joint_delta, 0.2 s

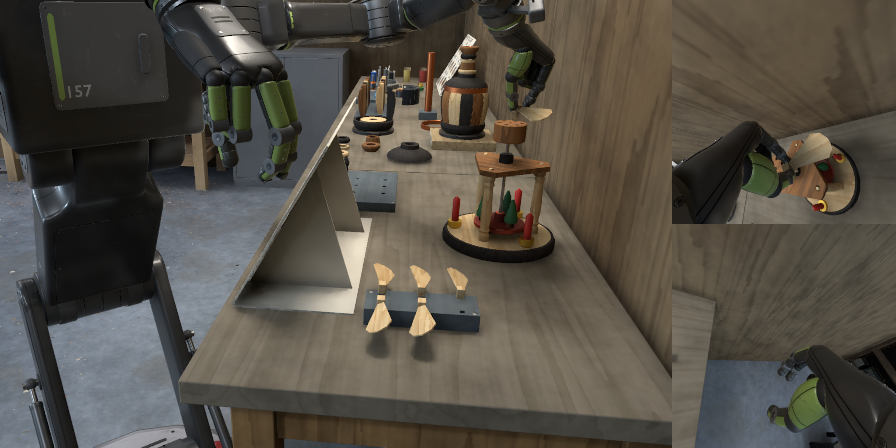R joints 101 21 -84 97 -112 81 -116, 523 6 320, 0 1 -100, 97 23 0, 45, tips 15 17 124, 24 77 126, 6 77 125, -10 40 66, -22 40 59. L joints 106 91 -91 100 54 -107 70, 343 617 289, -18 1 -98, -24 -97 3, 1, tips 15 -35 124, 16 -57 126, 6 -44 67, -10 -42 59, -22 -41 54. Torso joints 452. Base. Camera 1004 -238 464, -76 54 -36, 57 82 1

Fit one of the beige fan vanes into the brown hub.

R500500500500500500500501t500500500i500500500m500499500r500500500l500500500 L500526520456476514449499t501493498i501507498m500500500r500500500l500500500 B500500500
